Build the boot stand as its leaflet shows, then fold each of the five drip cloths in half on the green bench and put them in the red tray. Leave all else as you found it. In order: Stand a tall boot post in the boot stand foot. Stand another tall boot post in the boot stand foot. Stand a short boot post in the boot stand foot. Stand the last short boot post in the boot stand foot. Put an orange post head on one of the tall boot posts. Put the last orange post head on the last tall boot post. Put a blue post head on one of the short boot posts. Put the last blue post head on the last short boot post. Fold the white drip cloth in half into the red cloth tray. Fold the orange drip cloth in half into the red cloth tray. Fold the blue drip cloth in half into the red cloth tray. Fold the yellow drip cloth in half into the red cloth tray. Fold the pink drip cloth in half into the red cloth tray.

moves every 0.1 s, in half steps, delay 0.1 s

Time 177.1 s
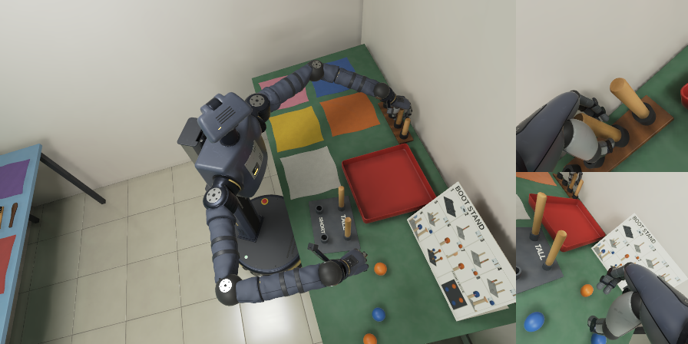C557 R520808328500600500581500558045t515517624i524577625m506577625r490540566l479539560e423764303 L606851515500600500400500495025t515474625i524433625m506434625r490460566l478460559e509779541

Lt500495500i500503500m500505500
Lt499498500i500503501m500505500
Lt499501500i500503501m501500500
Li500504500m500499499
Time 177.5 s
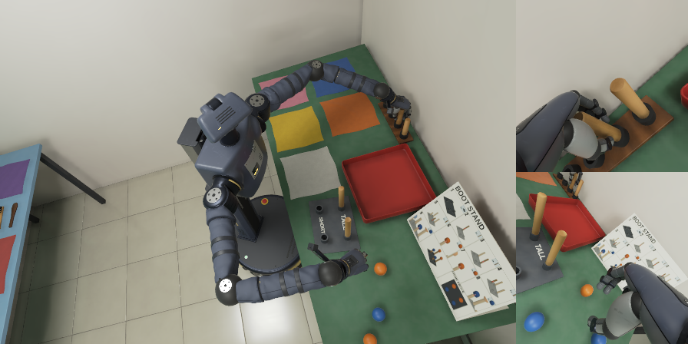C557 R520808328500600500581500558045t515517624i524577625m506577625r490540566l479539560e423764303 L606851515500600500400500495020t516471625i524435625m506438626r490460566l478460559e509779541

Li500506499
Li500507500
Lt501493498i499502499m500502499
Lt502486497i499503499m500505499r500500498l501500498
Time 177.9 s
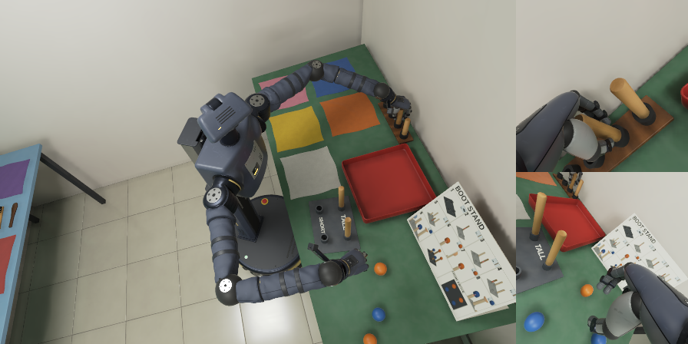C557 R520808328500600500581500558045t515517624i524577625m506577625r490540566l479539560e423764303 L606851515500600500400500495020t515473625i524440626m506437625r490460566l478460559e509779541

Lt502481495i498505497m500507498r500500497
Li499508497l501500497
Lt501488497i499508497m500506498r500500497
Lt501489497r500500497l500500498
